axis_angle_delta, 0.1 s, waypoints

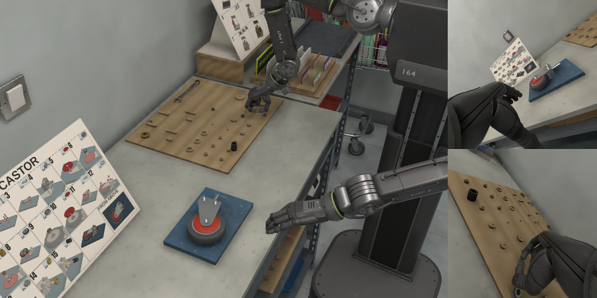R 81 -524 39, 0 0 -100, 44 -90 0, 5, tips 15 26 90, 16 49 91, 5 38 53, -9 36 47, -18 35 43. L 588 -168 117, 12 -27 -96, -41 87 -29, 81, tips 13 10 103, 18 -89 104, 3 -90 105, -11 -90 102, -24 -88 86. Base. Camera 1316 101 938, -68 -41 -61, -52 85 0

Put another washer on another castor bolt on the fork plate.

right position: 1.5 0.4 1.0; rotation: 0.01 -0.19 -0.98 1.3; gripper: 0.0; thumb: 0.1 0.7 -0.3; index: 0.1 -0.7 -0.3; middle: 0.0 0.0 0.0; ring: 0.0 0.0 0.0; little: 0.1 -0.1 0.1
left position: 0.1 0.0 0.0
base: 0.0 0.0 0.0
